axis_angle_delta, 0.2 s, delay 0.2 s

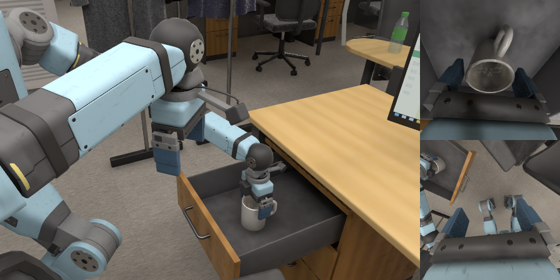R 588 48 977, 0 0 -100, 0 -100 0, 94. L 665 383 578, 0 0 -100, 70 -71 0, 94. Camera 789 -377 1297, -28 79 -54, 94 34 0

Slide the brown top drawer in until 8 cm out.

right position: 0.0 0.0 0.0
left position: -1.0 -0.9 8.2; rotation: 0.86 -0.51 -0.02 1.4; gripper: 8.4
